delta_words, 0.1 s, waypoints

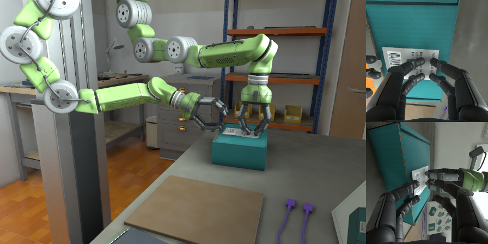R 131 226 850, 90 34 -29, 32 -94 -10, 30, tips 18 -23 146, 18 23 147, -18 22 147, -18 -23 147. L 230 251 815, -2 100 0, 95 2 -30, 9, tips 19 13 146, 18 -12 147, -18 -12 146, -18 13 146. Base. Camera 1189, 0 27 96, 100 -1 0

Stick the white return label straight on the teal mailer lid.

R left 5 up 1 near 3 tipaway 0 open 4t500498500i500502500m500502500r500498500 L left 1 down 5 away 2 tipleft 1 close 8t500496499i500508497m500506498r500493498 B500500500
